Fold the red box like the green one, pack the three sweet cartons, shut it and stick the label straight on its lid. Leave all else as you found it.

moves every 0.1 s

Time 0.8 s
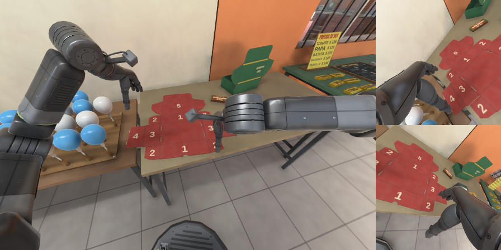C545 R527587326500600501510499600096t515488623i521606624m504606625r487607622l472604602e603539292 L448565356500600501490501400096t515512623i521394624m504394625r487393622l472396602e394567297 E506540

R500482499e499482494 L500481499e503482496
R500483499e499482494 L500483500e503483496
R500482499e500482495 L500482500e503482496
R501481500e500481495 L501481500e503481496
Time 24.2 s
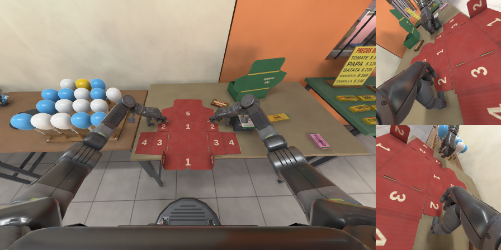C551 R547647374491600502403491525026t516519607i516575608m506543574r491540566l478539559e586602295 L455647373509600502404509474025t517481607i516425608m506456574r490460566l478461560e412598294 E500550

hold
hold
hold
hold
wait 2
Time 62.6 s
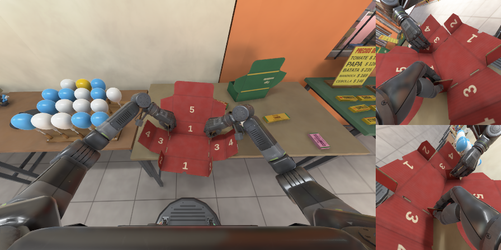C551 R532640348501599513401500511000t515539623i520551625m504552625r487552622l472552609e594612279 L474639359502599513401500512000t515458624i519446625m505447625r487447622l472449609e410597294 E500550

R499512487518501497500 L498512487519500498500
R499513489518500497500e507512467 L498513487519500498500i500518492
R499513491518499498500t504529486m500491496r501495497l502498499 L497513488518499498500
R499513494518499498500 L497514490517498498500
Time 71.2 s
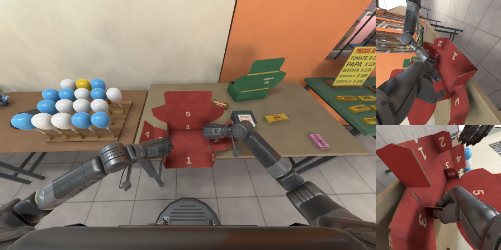C551 R531646354498584554400500497000t515541623i520553626m504553624r488553621l472552609e599614269 L472628322499576565400500497027t515474624i521432625m504432625r487432622l472430610e385602251 E500550

L500519500503501500500t501496499i500502499
L500519501504501500500t500498500i500502500m500502500r500502500l500502500
L500519501504500500500t500498500m500501500l500502500
L500520500503500501500t501493498i500504499m500502499r500502500l500503500
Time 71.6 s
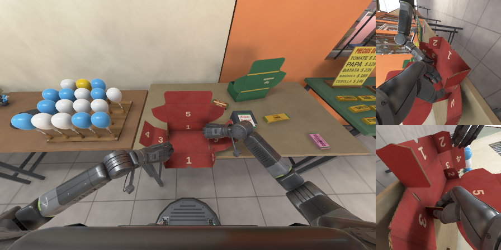C551 R531646354498584554400500497000t515541623i519553626m504553624r488553621l472552609e599614269 L472635322499572569400500498022t515471624i521434625m504434625r487434622l472432610e385604247 E500550

L501519500503500501500t500501500i500501500m499500500
L501518500503500500500t500495499i500503500m500502500
L500511500t499503502i500499501
L500505501501500500500t500497500i500501500m500501500
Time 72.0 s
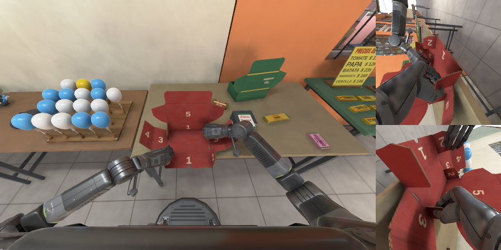C551 R531646354498584554400500497000t515541623i519553626m504553624r488553621l472552609e599614269 L472642322499570572400500498016t515468624i521437625m504436625r487435622l472434610e386606244 E500550

Lt501491497i500506498m500503499
Lt500498500i500503500m500502500r500503500l500504500
Lt499500501i500503500m500504500r500506500l500506500
Lt499502502i500502501m500504501l500506499
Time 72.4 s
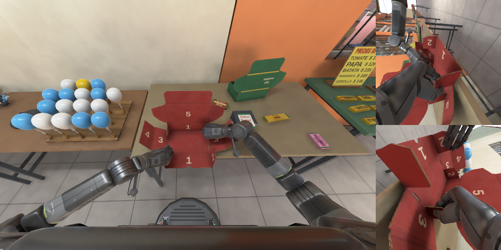C551 R531646354498584554400500497000t515541623i519553626m504553624r488553621l472552609e599614269 L472642322499569572400500498011t515465624i521440625m504439625r487438622l472437610e387606243 E500550

Lt500498501i500504501m500504501r500506500l500507499
Lt500496500i500504500m500505500r500506500l500506500
Lt500495500i500506500m500506500r500506500
Rt507528486r500499500l500498499 Lt500495500i500506500m500506500r500505500l501504500
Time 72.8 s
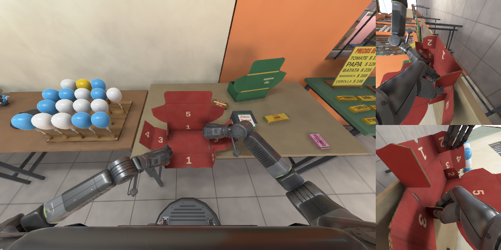C551 R531646354498584554400500497000t515541623i519553626m504553624r488553621l472552609e599614269 L472642322499569572400500498002t515462624i521445626m504445626r487446622l472445609e387606243 E500550

Lt500495500m500505500
Lt501489496i500506497m500502498r500504500l500504500
Lt503477489i499511494m500504496
Lt504468483i498516491m501507495
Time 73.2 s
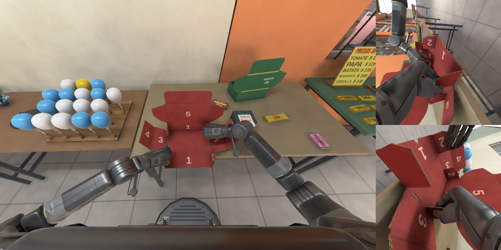C551 R531646354498584554400500497000t515541623i519553626m504553624r488553621l472552609e599614269 L472642322498569572400500498000t515460624i521447626m504447625r487449623l472449609e387606243 E500550

L500503500t504470484r502506497
L500505501499500500500t504471485i500518492m501509496r502508496l500501500
L501503506492500500500
L501501511484500500500r501506497
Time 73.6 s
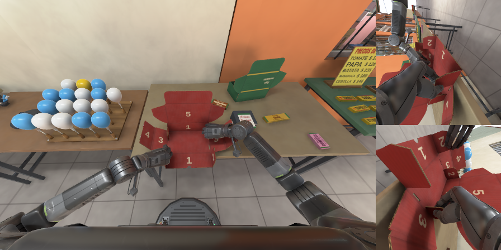C551 R531646355498584555400500497000t515541623i519553626m504553624r488553621l471552609e599614270 L472642323499572569400500498000t516460624i520448625m505448625r487450622l472450609e386605246 E500550

L501501514480500500500t503470485m500507497
L500502515480499500500
L500503516480499500500
L500504516480500500500e512500530
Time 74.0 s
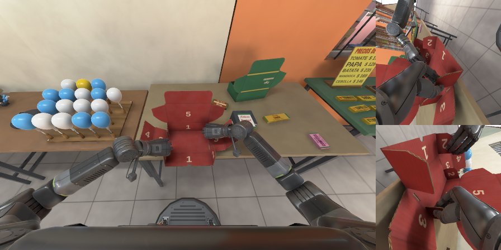C551 R531646355498584555400500497000t515541623i519553626m504553624r488553621l471552609e599614270 L473641327499588547400500498000t516460624i521448625m505448625r487450622l472450609e388603261 E500550

L500506516480500500500
L501507516480499500500
L500508516479499500500
L500509515479500500500
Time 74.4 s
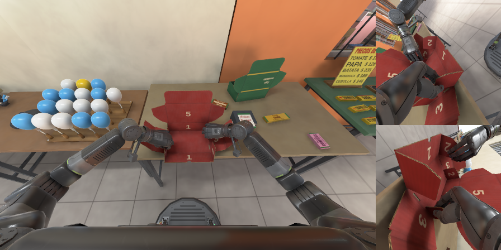C551 R531646355498584555400500497000t515541623i519553626m504553624r488553621l471552608e599614270 L473640332500598520400500498000t516460624i521448625m505447625r487450622l472450609e394602273 E500550

L500511515480500500500
L500513515481500501500
L500518517487499501500
L499523519493499500500
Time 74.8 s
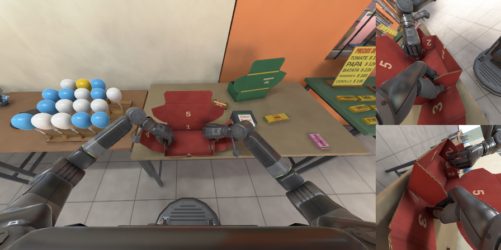C551 R531646355498584555400500497000t515541623i519553626m504553624r488553621l471552608e599614269 L473643338501600496400501498000t516459624i521448625m505446626r487452621l473451609e402602283 E500550

L498527516t502471485i499516493m500509495r501503499l499500500
L498526512499500501500
L498519507t504472486i500517492m500511494l500501499
Li503519492
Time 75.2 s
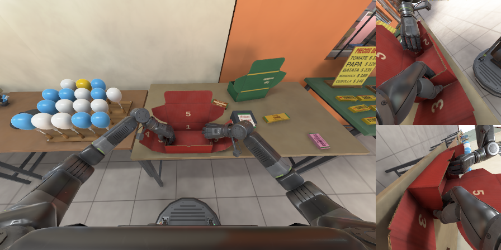C551 R531646355498584555400500497000t515541623i519553626m504553624r488553621l471552608e599614269 L473650343501600493400501499000t513458623i518447625m503445626r488454620l473451609e406603286 E500550

hold
Li499517492r501503499
R500505500501501499500
R500505500505503499500
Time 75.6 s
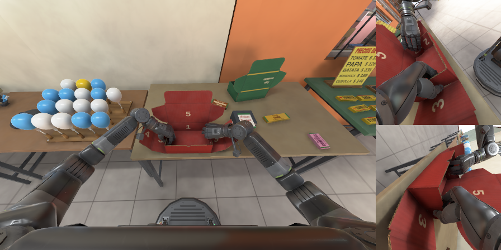C551 R531646354499583555400500497000t515541623i519553626m504553624r488553621l471552608e599614269 L473650343501600493400501498000t515459623i526448625m503445626r488454621l473451608e406603286 E500550

R500505500510504500500 Li494515493r500503498
R500504500513505500500
R500503501514506499500m500495498r500497499l503498499
R499503501514506499500 Li494516492m502512493
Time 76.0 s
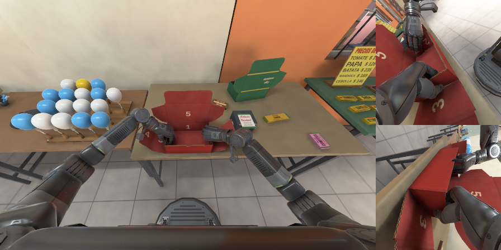C551 R531646355503573568400500504000t515541623i520552626m504554625r488554622l471553609e598618262 L473650343501600493400501498000t515458623i525448625m503445626r488454620l473451608e406603286 E500550

R500503501514505499500
R500503501514504499500 L498507500
R500504500514502499500r501495498l501500500 Lt504473487i497518491
R500505500514500499500
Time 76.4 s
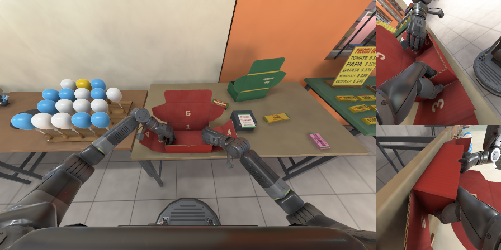C551 R531646355508559580400500509000t515540624i520552625m503554625r487554622l473551608e596621254 L473650343501600493400501498000t514458623i521447625m503445626r488455620l473451608e406603286 E500550

R500506500514500499500
R500505500509501499500 Lt505474487i500517492r500500501
R500508499t506528487i500481491l499501501
Rt504529485i500482492m501493496
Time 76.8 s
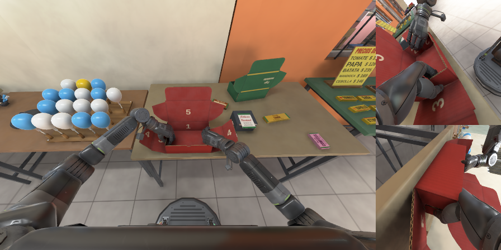C551 R531645355507551586400499509000t515540624i520552625m503554625r487554622l473552609e596622251 L473650344501600494400501498000t516458623i527448625m503445625r488456620l473451608e406603286 E500550

R500508499
Lt502473487i492517492
Rl500499500 Lt501483494i493512495m501507497
R501509500502500499500 L499506499t501497499i500502499m500502499
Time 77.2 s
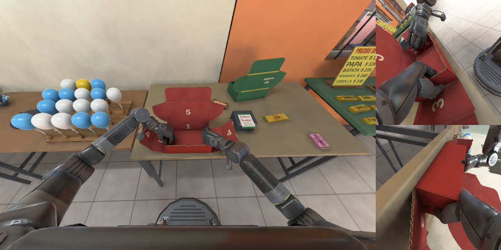C551 R531645355508551586400500509000t515540624i520552626m503554625r487554622l472552609e596622251 L473650343501600493400501498000t515458623i522447625m504445626r488455620l473451608e406603286 E500550

R501509500501500499500e497502496 L500505501t502501500i506500500m500499500r500499500l500499500
Re495503494 L500504501500500500500t501502500i504499500r500498500l500498500
Rl500499500 Lt500499500i501501500r500499500l500499500
L501501501t500500499i501500500m500499500r500499500l500499500
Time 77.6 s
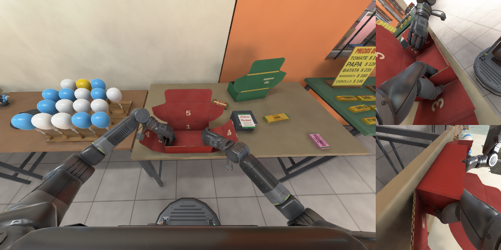C551 R531646355507552585400500508000t515540624i520552626m503554625r487554622l472551609e596622251 L473650344501600494400501498001t517462624i528446626m503444626r488454620l473450608e407603286 E500550

L501493501t500504500i499494500m500496500r500493500l499492500
Rl501499499 L501477501t499509500i497488500m500493500r500488501l499488501
L500464501t499505501i496494500m500497500r500488501l500490501
R501507502502500500500 L500460501t499505501i497495500m500496500r500491500l500492500
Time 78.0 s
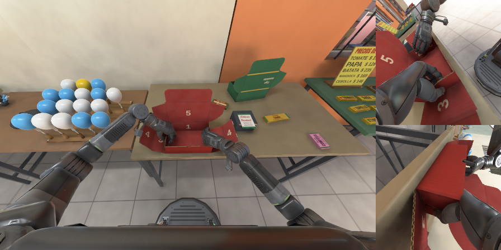C551 R531646355507552585400500509000t515541624i520552626m503554625r487554622l473550608e596622250 L473641344501600494400501498015t516468624i525437626m503439626r488443621l472439609e405600287 E500550

L497460501501500499500i497499500r500492500l500494500
L491461501502499497500i497498500
L482466502504498494500i498500500r500497501l500499500
L472477503508498490500
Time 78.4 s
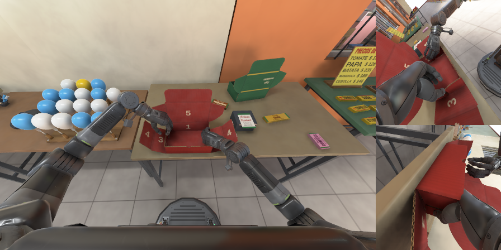C551 R530646355507552585400500508000t515541624i520552626m503554625r487554622l473550608e596622251 L469624344505600498400505497019t515470625i522436626m503436626r488436621l472434609e399596287 E500550

L465488504510497487500t500499500i499502500m501501500r500501500l500501500
L462494504511497486500l500501500
Rt506530485i500481491m501494497l500501501 L462496504511497486500t500497499r500502500l500502500
L463497504510497487500t500498500i500501500m500502500
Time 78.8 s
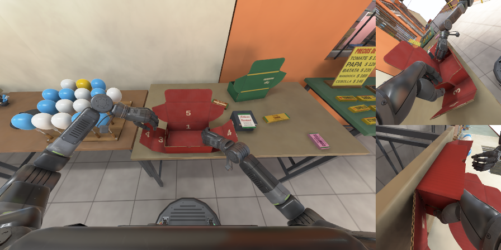C551 R531646355507552585400500508000t515541624i519552626m503554625r487554622l473550609e596622251 L454619346525596515404526495016t515469625i521438626m504437626r488437621l472435609e388596273 E500550

L464499504510497487500t500498499i500502499m500501499r500502500l500502500
L464500504511497487500t500494499i500504499m500502499
L466505504510497487500t499500500i500501500m500501500r500502500l500501500
L473517504508497487500t500497499i500502500m500501500
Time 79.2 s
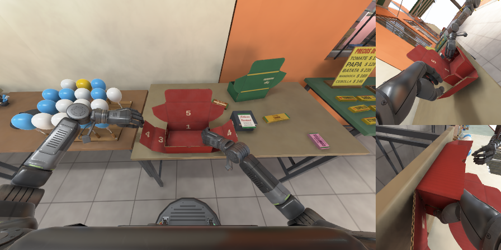C551 R531646355507552585400500508000t515541624i519552626m504554625r487554622l473551609e596622251 L439618348542585531411545496010t515465624i521441625m504439625r488439621l473437609e384598261 E500550

L481529503505498487500t501493498i500504499m500502500
L491535502502499490500t500501500i500501500m499500500
L498532502501500494500i500498500
L501521501500500497500t499505502i500497501
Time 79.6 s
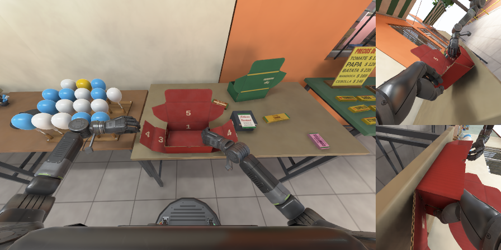C551 R531646355507552585400500508000t515541624i519552626m504554625r488554622l473551609e596622251 L434631349554576536419559497008t515464623i521442625m504440625r488440622l473437609e390606258 E500550

L501510501500500499500
L501505501m501501500
L501503501
Le497497500
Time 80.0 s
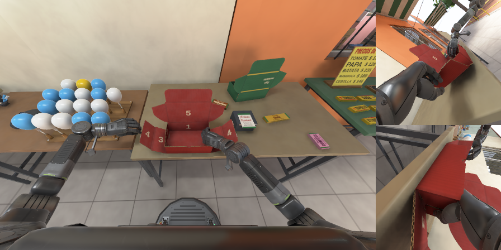C551 R531646355507552585400500508000t515541624i519552626m504554625r488554622l473551609e596622251 L434633349555575536420560497011t515466625i521440626m504440625r488440622l473437609e391607259 E500550

hold
hold
hold
L498516501500501497500
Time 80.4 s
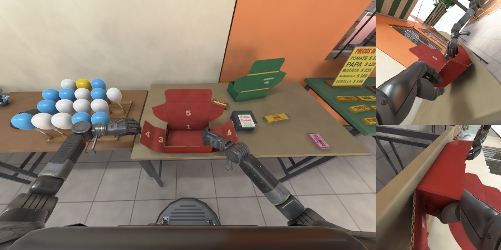C551 R531646355507552585400500508000t515541624i519552626m504554625r488554622l473551609e596622251 L434633349555576536420559497011t515466625i521440626m504440625r488440622l473437609e390606259 E500550

L497529501500501495500t500501500i500499500m500498500r500498500l500499500
L507525502499501494500
L518511502498501495500t500502500i500498500m500498500l500498500
L525501502498502497500t500502500i500498500m500498500r500498500l500498500
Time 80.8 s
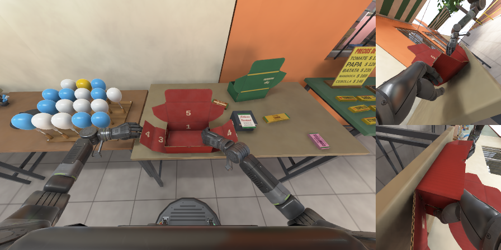C551 R531646355507552585400500508000t515541624i519552626m504554625r488554622l473551609e596622251 L437641349561571535425566498014t515467625i521439626m504439625r488438622l473436609e396610261 E500550

Ri500480491m501495498r500497499l500499499 L527496502499502497500i500498500
L528493503499501497500t500503500i500497500m500497500r500497500l500498500
L528493502498501498500i500498500
R502507502 L527492502498501498500t500504500i500496500m500495501r500496500l500496500e504502502
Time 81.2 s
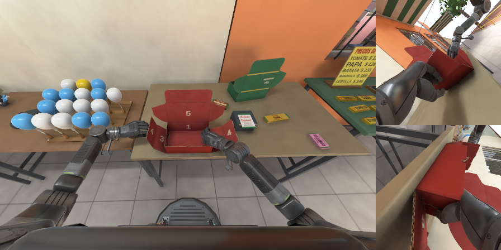C551 R531646355507551585400500508000t516540624i522552626m505554625r487554622l473550608e596622251 L449638350565569532427569498019t514470625i521436626m504436625r488435622l473434609e400613262 E500550

L525491502t501502500i500499500m499496501r500498500l500498500
L523491502500500501500t501505500i500495500m499492500r500495500l500495500
L524492502500500502500t500502500i500497500m500499500r500499500l500499500
L527495503500500503500t500506500i500490500m500495500r500494500l500494500
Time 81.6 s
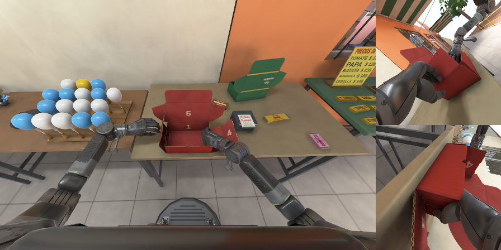C551 R531646355507551585400500508000t516540624i522552626m505554625r487554622l473550608e596622251 L459634350564570531427568498028t515475625i521434625m504430625r488431622l473429609e401613263 E500550

L531498503500500504500t500502500i500494500m501500500r500498500l500498500
L534503502501499505500t500507500i500488500m500494500r500493500l500493500
L532509501503498507500t500502500i500493501m500499500r500499500l500498500
L524517500507495509500t500503500i501490501m500497500r500497500l500497500
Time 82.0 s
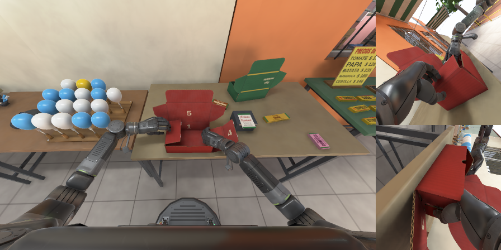C551 R531646355507551586400500508000t516540624i522552626m505553625r487553622l473550608e596622251 L472634351558574533422562498040t515480625i520424625m504426626r488426622l473424609e404615265 E500550

L511522500511492509500t500499500i501500501m500502500r500502500l500502500e500506486
L502522501512491507500t500493499i500502500r500504500l500504500
L499521502512491505500t501489498i500505499m500503499
L498517503511492503500i500505499
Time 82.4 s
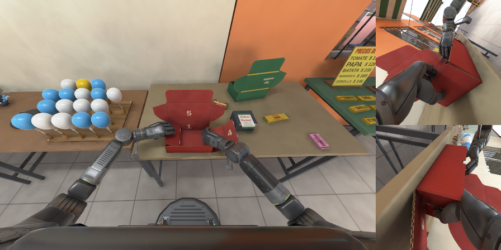C551 R531646355507551586400500508000t516540624i522552626m505553625r487553622l473550608e596622251 L475641352546572552416554498037t514477624i521423625m504427625r488429622l473427609e405618258 E500550

Rt506530484i497479489r501497499 L498515503509494502500t502494499m500503499
L497513504507496502500t503496500r500502500
L496512504505497502500t503496500i500502500m500503500r500502499
L497511503503497503500t503494499i499503500m500504499r500503499l500501500
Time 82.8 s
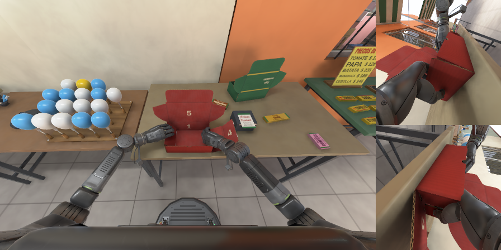C551 R531646355507552585400500508000t516541624i521552626m505553625r488553622l473550608e596622251 L473644353540567563415552499030t515472623i521427625m504428625r488429622l473428609e408621254 E500550

L497510503502498505500t502494499i500503500m500505499l500502500
L497509502501499506500t501493499i500504500m500505499l500501500
L497510502500499507500t501493499m500506500
L497511502499499507500t501493498i500504499m500506499r500504499
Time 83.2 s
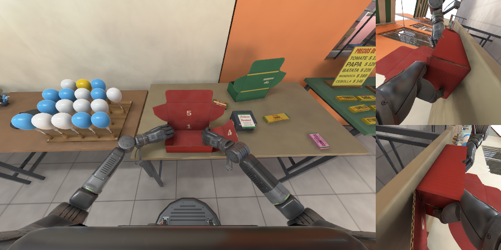C551 R531646355507552585400500508000t516541624i521552626m505553625r488553622l473550608e596622251 L473646354534567566411546499024t515468623i521429625m504429625r488428621l473428609e407620254 E500550

L498512502499499507500t501492498i500505499m500508498
L498511502499500505500t502492498i500506499r500505499
L498510502498500503500t502492498i500506499m501508498l500502500
L498511502498500504500t502491498i500506499
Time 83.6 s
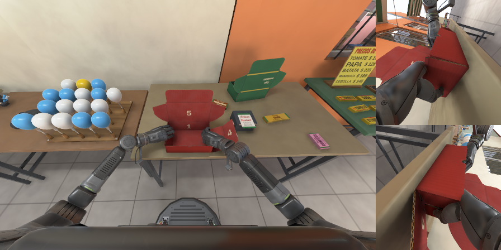C551 R531646355507552585400500508000t516541624i521552626m505553625r488553622l473550608e596622251 L473646354529569566408540499020t515465622i521431625m503431625r487429621l473428609e405619255 E500550

L498513502499499506500t502490498i500506499m501508499r501505499l500502500
L498514501499499507500t503490497i500506498m500508498r501505499l501503500
L498515501498500507500t503486495i500507498m500506498r500502500l500501500
L498516501498500507500t503485494i500507498m500506498l500501500
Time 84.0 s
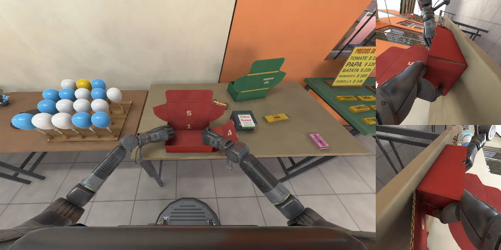C551 R531646355507551585400500508000t516541624i521552626m505553625r488553622l473550608e596622251 L472647354523572565405532498013t514462621i521435624m504433624r488431621l473429609e404618257 E500550

L499517501499500507500t503485495i500507499m500506499r500502500l500501500
hold
Lt504485495i499506499m501506499r500502500
Lt504483493i499506498m501506498r500502500
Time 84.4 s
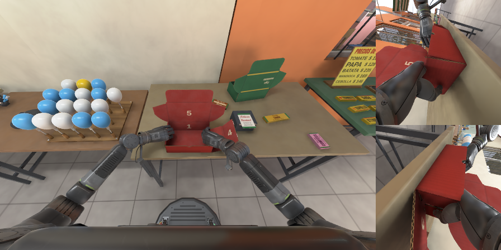C551 R531646356507551585400500508000t516541624i521552626m505553625r488553622l473550608e596622252 L472648354519574564404527497006t513459621i521439623m504437624r487433621l473429609e403617258 E500550

L500515501501501502500t504482493i500506498m500506498r500503500
Lt505481492i500507498m500506498l500502500
Lt505480491r500503499
Rt504523489i499484492m500496498 Lt504485494i500505499m500505499l500501500
R501506501t501508497i500494498m500499499r500499500 L499515502501501502500t501495498i500501499m500501499r500501500
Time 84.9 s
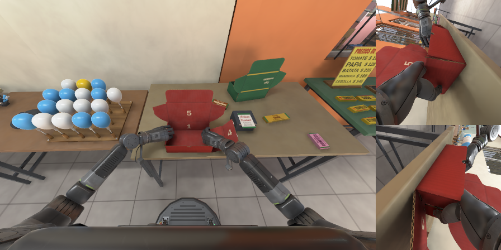C551 R531646356507551585400500508000t516541624i521553626m505554625r488553622l473550608e596622252 L472648354518574564404526497004t513459621i521441623m504438624r487434621l472429609e403617258 E500550

R501505501t500499500i500501500m500501500r500501500 L498515502501501504500t500501500i500499500m500499500r500499500l500499500
Rt500499500i500501500m500501500r500502500l500502500 L498516503501501506500t500501500i500498500m500498500r500498500l500498500
R500504500r500501500l500501500 L497515503501501506500t500502500i500498500m500498500r500497500l500497500
Ri500501500m500501500r500501500l500502500 L496514503502501506500t500502500i500498500m500497500r500497500l500497500
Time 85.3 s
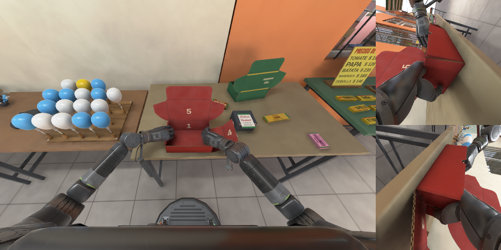C551 R531646355508551585400500509002t516538624i521554626m505555625r488555622l473551608e596622251 L471648354515576563402521498009t512461621i521439623m504436624r487432621l473427609e403617259 E500550

R500503501t501498500i500503500m500503500r500503500l500503500 L496514504502500506500t501503500i500497500m500497500r500497500l500497500
R500502501t500491500i500511500m500509500r500508499l499509500 L495514504501500507500r500499500l500499500
R500499501t500489500i500509500l499513501 L495515504501500507500t501505501i500498500l500501500
R500484502498498502500t499489500r500506500 L495515505502500507500t501508502i500497501m500498500l500503500
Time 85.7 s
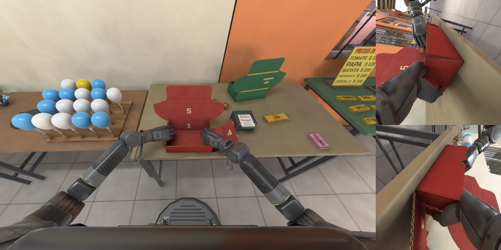C551 R531645355508551586400500509017t516531624i521563626m505562625r488562621l472560608e596622251 L471648355510577563401515498015t513465621i521436623m504433624r487430621l473425609e403616260 E500550

R501468502495496505500t499495500l500507501 L495515505502500507500
R502460503493494506500t499501500r500502500e521482521 L494515505501500507500
R504461502492494506500t500502500i500499499r500501500 L494516505501500507500t501504501i500498501m500499501
R512466502490494507500t500506500i500497499m500499500 L495517504
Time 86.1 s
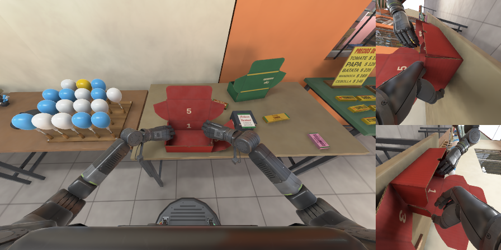C551 R531629355497559581400493502021t515528624i521564626m505564625r488565621l472566609e604615259 L470648355506577563400508499025t514472623i521433624m504431624r487430621l473428609e403616262 E500550

R521474501488494509500t500502500i500499500r500499500l500499500 L495518504502500503500
R529483501487495510500t500502500i500499500 Lt500502500i500499500
R533491501486496511500t501506498i500496499m500498499r500498500l500498500 Lt500502500
R534494501486496511500t500500501i500499500m499500500e518483496 L495513503t500502501
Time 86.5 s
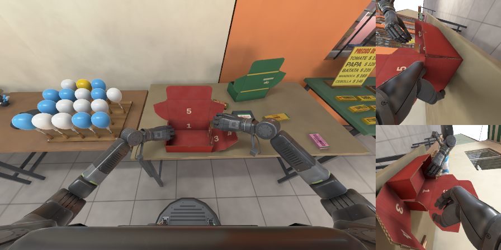C551 R542621354482572567402479497016t515532624i521561625m505563625r488564622l472565609e616602262 L470648355506577563400508500029t515475624i521431625m504431625r487430621l473428609e403616262 E500550

R534494500486496511500t500503500i500498500m500499500r500498500 L495509503
R534495500486496511500t499498501i500501501 L495509504
R534494500487496511500t500502500i500499500m500499500r500498500l501498500 L496509503
R533496499487496511500t500507498i500496499m500498499r500499500
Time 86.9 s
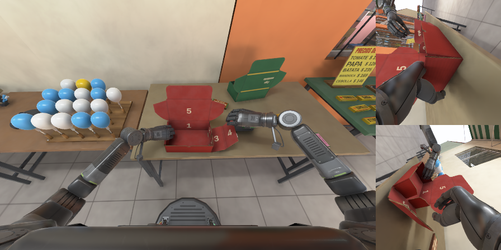C551 R557618352466579551407463497014t515533624i521561625m504562625r488562622l472564609e620598260 L470648355505577563400507499030t515476625i521431625m504431625r487430621l473428609e403615262 E500550

R532500499487496511500t500501500i500499500m499500500r500499500
R527512500489496511500t500503499i500498499m500499500
R522524500491497512500t500497501i500502501
R512532501495498510500t501500500i500499500m501500500
